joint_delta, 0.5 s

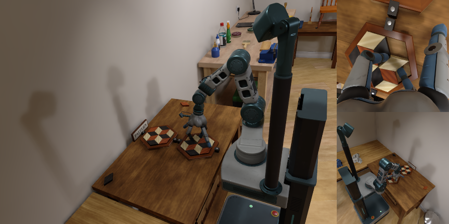R joints 81 -84 8 134 -11 31 130, 390 -86 38, 10 17 -98, -49 -85 -20, 40, tips 0 -28 158, 118 0 143, 0 31 158, -118 0 143. Torso joints 550. Base. Camera -120 911 968, 47 -70 -54, -87 -47 -16

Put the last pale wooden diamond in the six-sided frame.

R501514475482495545503525t500487500i505500496m500511499r495500496 B500500500
